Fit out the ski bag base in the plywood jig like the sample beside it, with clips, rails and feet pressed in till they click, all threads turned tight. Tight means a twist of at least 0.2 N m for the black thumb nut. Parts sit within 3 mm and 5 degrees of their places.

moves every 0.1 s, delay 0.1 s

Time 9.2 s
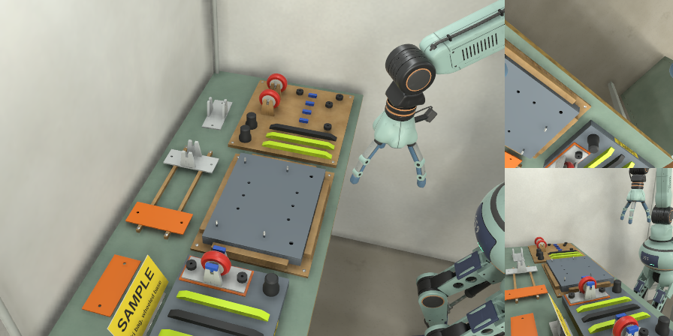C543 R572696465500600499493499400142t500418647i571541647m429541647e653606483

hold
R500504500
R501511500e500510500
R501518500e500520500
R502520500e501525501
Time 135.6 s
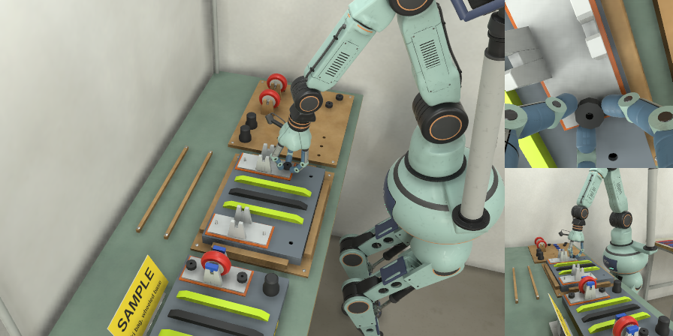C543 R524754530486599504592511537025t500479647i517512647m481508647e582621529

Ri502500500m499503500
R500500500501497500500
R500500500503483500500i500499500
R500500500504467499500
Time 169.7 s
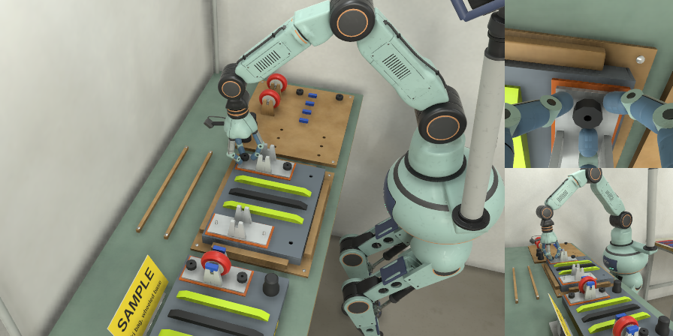C543 R493754540511599496554497584032t500476646i520511646m479512647e555640535

R500500499492443501500
R500500500492443501500
R500501500493444502500
R500501500492443502500
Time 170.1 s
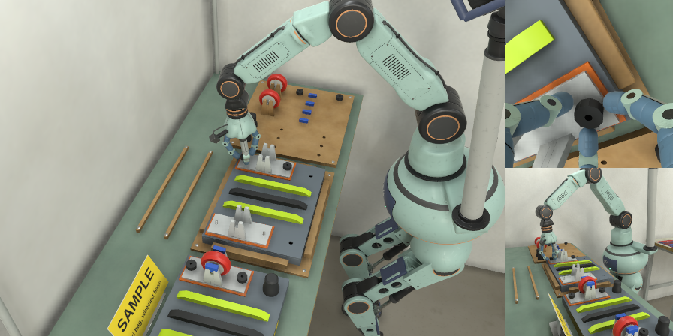C543 R493753539513599496471508595032t500476646i520511646m479512647e554640535

R500500500492442502500
R500500500492443502500
R500500500492442502500
R500500500492443502500
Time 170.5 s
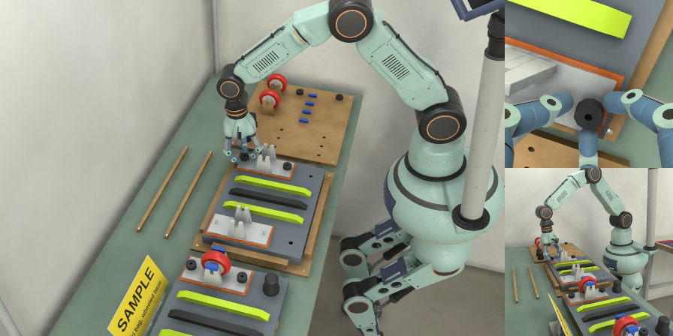C543 R493754539513599495409514539032t500476646i520511646m479512647e554640535

R500500500492443503500
R500500500493443503500
R500500500493442502500
R500500500492442502500
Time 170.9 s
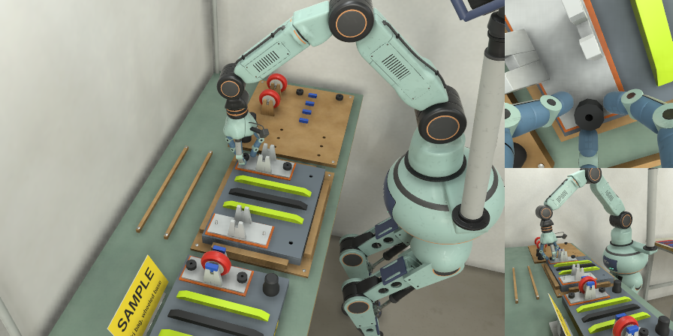C543 R493754539512599495411509455032t500476646i520511646m479512647e555640535

R500500500492444502500
R500500500493444502500
R500500500493443502500
R500500500492442502500
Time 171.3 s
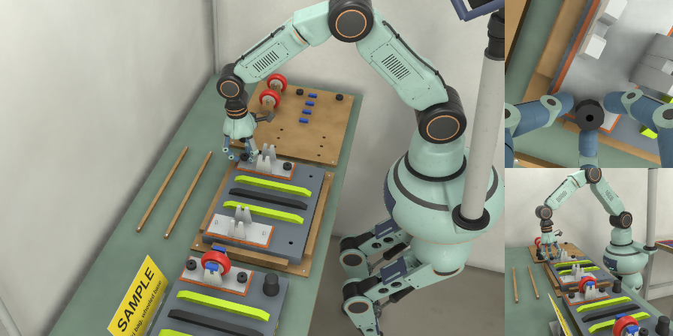C543 R493754539513599495476499403032t500476646i520511646m479512647e554640535

R500500500492443502500
R500500500492443503500
R500500500493444503500
R500500500494453502500
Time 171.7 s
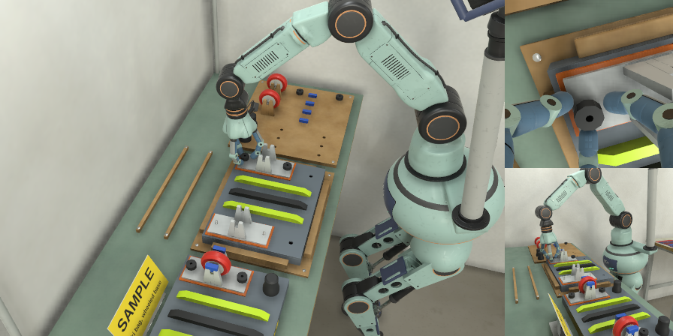C543 R493754539513599495559488420032t500476646i520511646m479512647e554641535

R500500500495464501500
R500500500497479501500
hold
hold
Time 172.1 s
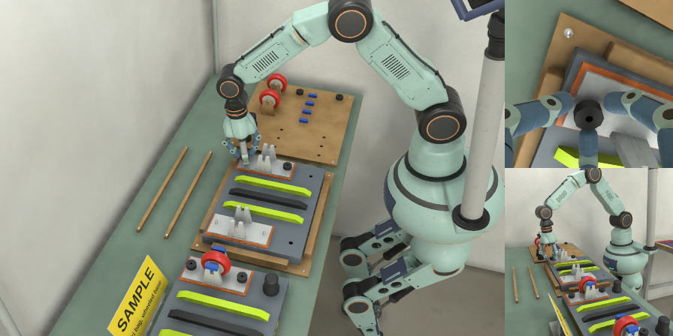C543 R493754539513599495592486463032t500476646i520511646m479512647e554640535

hold
Rt500505500i496498500m505498500
hold
Rt500505500i496498500m505497499
Rt500500501i496498500m505497499
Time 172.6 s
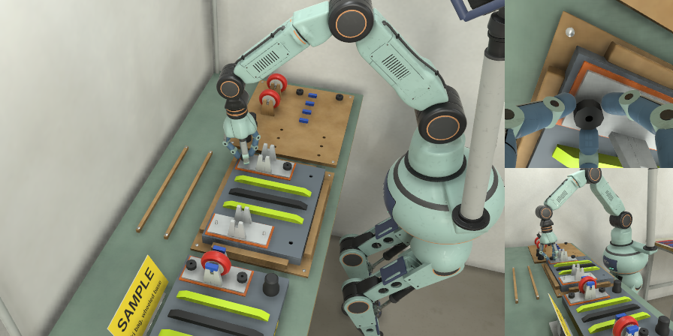C543 R493754539513599495592486464025t500479647i518510646m482510647e554640535

Rt500499500i496498500m501499500
Rt500504498i497498498m504498498
Rt500511495i490494494m511493494
Rt500514494i486492492m515491491
R500500500501509499500t500512495m515492492
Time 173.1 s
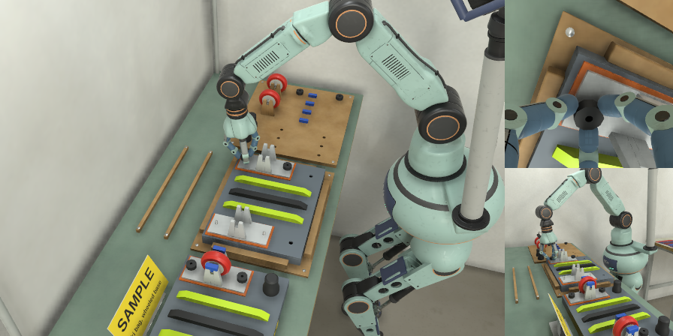C543 R493754539513599495592486464020t500481646i515508646m484509646e554640535

R500499500503525499500
R500499500505540498500m514491493
R500499500507550498500i486494493m513490493
R500499500508555498500t500512495i484494492m513489492
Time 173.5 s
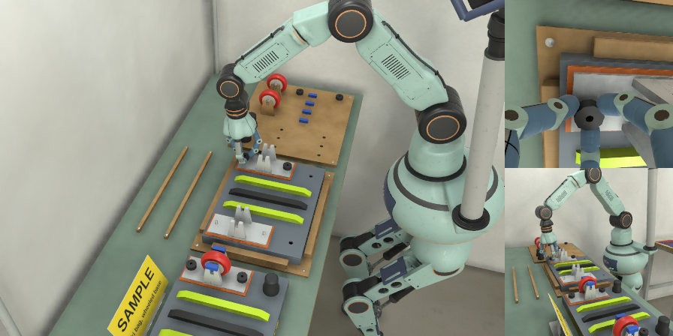C543 R493754539513599495567487427020t500482646i516507646m485510646e554641535

R500499500508557498500t500513494i482493491m515488491
R500500500507558497500t500515493i480492489m517487489
R500500500507558497500i479492488
R500499500508557497500m517487489
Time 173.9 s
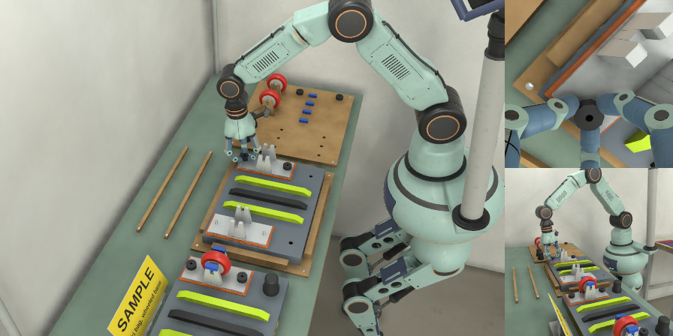C543 R493754539513599495489496401019t500482646i516507646m486510645e554640535

R500499500508558497500
R500499500508557498500
R500499500508558498500t500516492i478494488m516487490
R500499500508558497500
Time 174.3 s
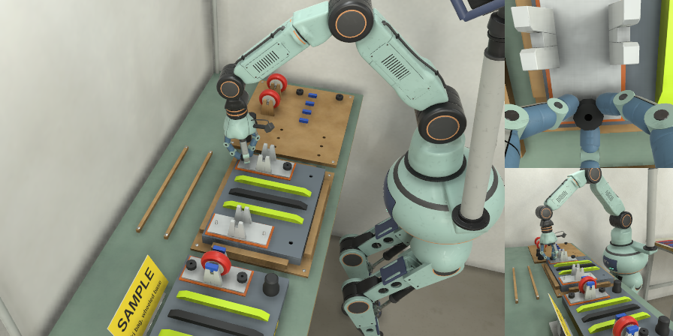C543 R493754539512599495417508445019t500481647i516506646m486509645e554640535

R500499500507557497500
R500499500507557497500
R501499500507557497500i479495489m516487490
R501500500508557497500
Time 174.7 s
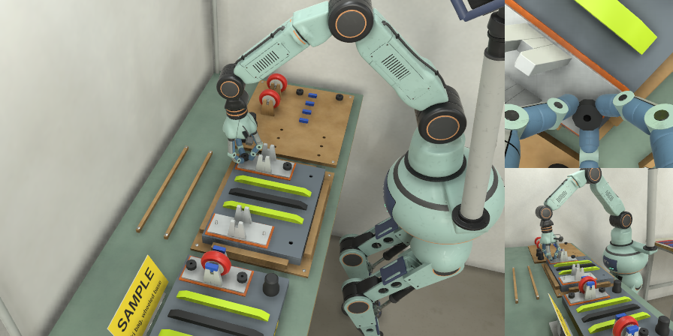C543 R492754539512599495405513528019t500481647i515506645m485509646e554640535

R501500501508558497500
R501499501508557497500i481495490m517486489
R501499501507557497500
R501500500507558498500
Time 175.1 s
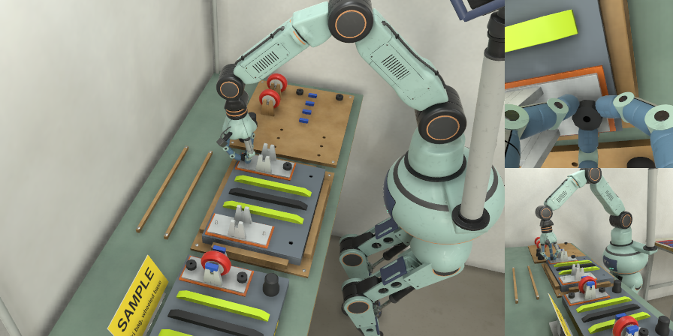C543 R492754539513599496461509592019t500482647i514507644m484508646e554640535

R501500500508557498500
R501499500508556497500i483494492m520487488
R501499500507558497500
R501499500507558498500
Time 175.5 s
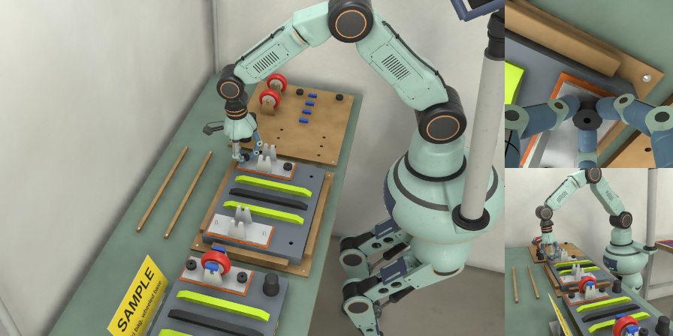C543 R493754539513599496545498589019t500482646i513508645m483508647e554640535

R501499500508557497500
R500500500507551497500m521486486
R500500500506543498500
R500499500504529499500
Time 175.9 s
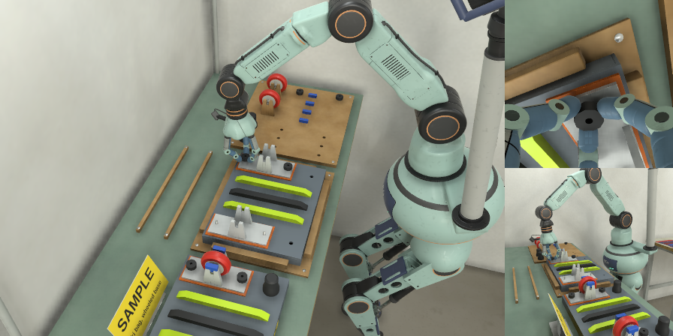C543 R493754540513599496595489530019t500483646i513509645m483509647e554641535

Rt500509496i488495495m515488491
R500500500500503500500
Ri488495494m515488490
hold
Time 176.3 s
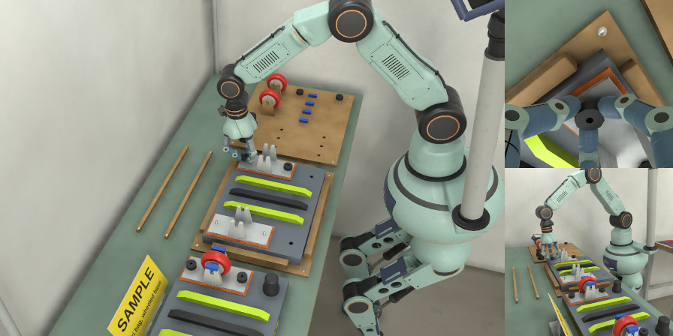C543 R493754540512599495599488511020t500483646i514509646m483509647e554640535

Rt500505498i494497497m508494496
Rt500500499i500500501m501500500
Rt500498500i502501500m498501500
Rt500496500i503502500m497502500
R500500499t500496500i503502499m497501499
hold
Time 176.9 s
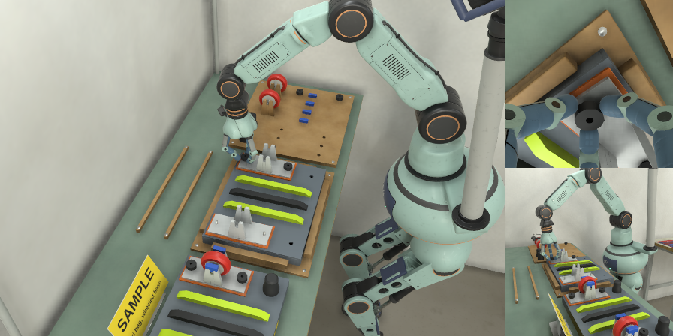C543 R493754540513599495599488511026t500480646i516511646m480511647e554640535

Ri503501500
Rt500499501
R500500500499491500500t500499501i502500501
R500500500497475501500
R500500500495460501500t500499500
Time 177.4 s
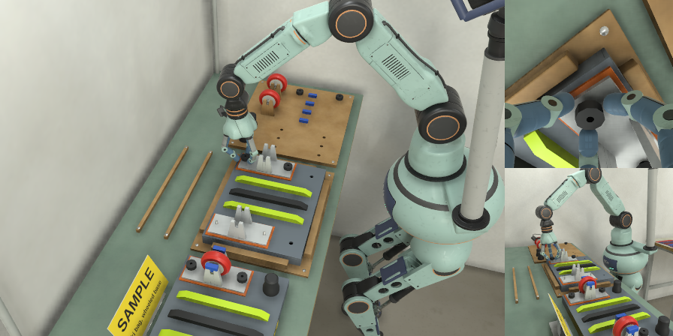C543 R493754539513599495598488517031t500477646i519512646m479512647e554640535

R500500500493450502500i501500500
R500500499493445502500
R501499500493443502500
R501500500492444502500
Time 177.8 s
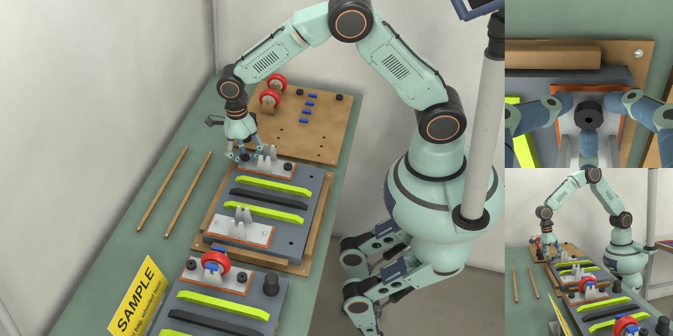C543 R493754539513599496563495577032t500476646i521512647m479512647e554640535

R501500500492442502500
R500500500492442502500
R500500500492443502500
R500500500492443502500
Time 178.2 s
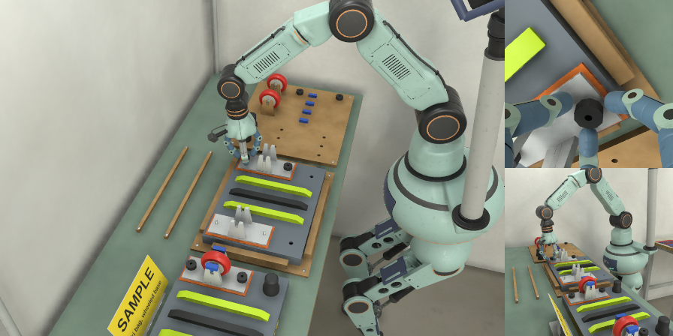C543 R493754539513599496483506598032t500476646i521512647m479512647e555640535

R500500500492443502500
R500500500492444502500
R500500500492443503500
R500500500493443503500
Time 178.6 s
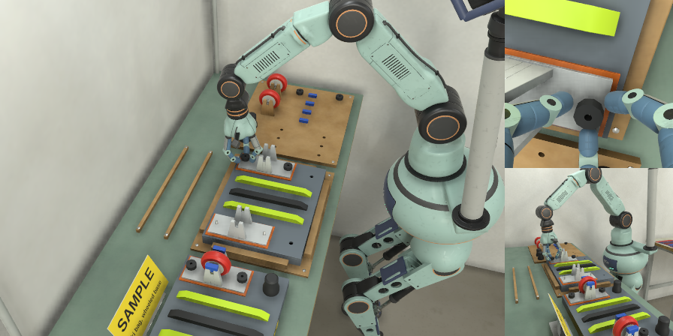C543 R493754539513599495414513549032t500476646i521512647m479512647e555640535

R500500500493443502500
R500500500492443502500
R500500500492443502500
R500500500493442502500
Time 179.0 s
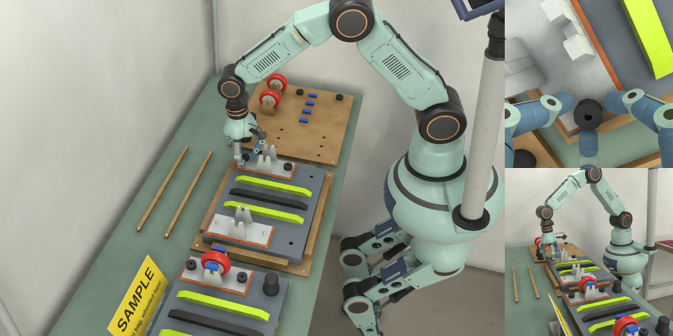C543 R493754539512599495407510466032t500476646i521512647m479512647e555640535

R500500500493443502500
R500500500492443502500
R500500500492444502500
R500500500492443503500
